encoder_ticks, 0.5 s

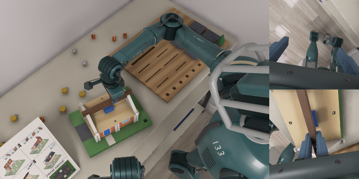R joints 91 39 -87 97 -89 93 18, 479 -168 163, 0 0 -100, 65 -76 0, 11. L joints 102 52 -78 123 -72 103 -106, 349 187 261, 0 0 -100, 0 -100 0, 110. Torso joints 371. Base. Camera 295 368 1114, 10 -53 -84, -98 -18 0
3084,2497,1059,3154,1037,3111,2248,11,3211,2640,1157,3448,1232,3225,842,110,371,0,0,2048

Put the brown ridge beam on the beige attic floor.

3074,2495,1054,3150,1033,3105,2248,0,3211,2640,1157,3448,1232,3225,842,110,371,0,0,2048
